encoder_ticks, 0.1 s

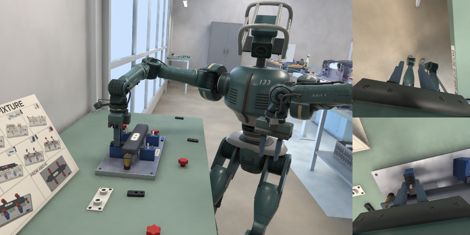R joints 105 41 -116 68 -74 80 80, 571 -322 82, 0 0 -100, -84 -54 0, 21. L joints 115 51 -109 123 104 -83 69, 369 190 123, 0 0 -100, 1 -100 0, 38. Torso joints 357. Base. Camera 1275 420 482, -79 -54 -28, -58 81 7
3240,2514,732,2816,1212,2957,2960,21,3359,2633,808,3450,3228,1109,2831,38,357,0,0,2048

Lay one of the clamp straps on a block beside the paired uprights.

3239,2511,731,2813,1211,2958,2963,34,3359,2633,808,3449,3228,1109,2831,38,357,0,0,2048
